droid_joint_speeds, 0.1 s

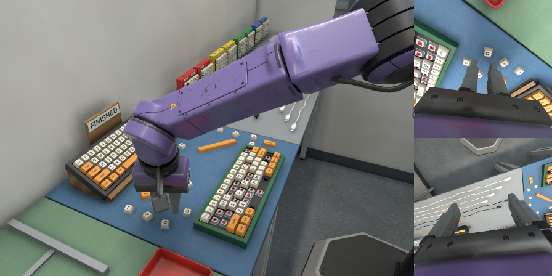R joints 145 31 70 114 105 101 -140, 355 -57 1145, 0 0 -100, 0 100 0, 94. L joints 133 59 6 72 -22 -65 -63, 494 561 867, 8 -15 -99, 87 49 0, 22. Torso joints 741. Camera 195 877 1320, 45 -69 -56, -84 -54 0

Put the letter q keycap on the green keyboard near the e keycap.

[-0.02, -0.04, -0.01, -0.04, 0.00, 0.00, -0.01, 0.00, -0.31, -0.01, 0.16, -0.16, 0.14, 0.09, -0.09, 0.77, 0.000]
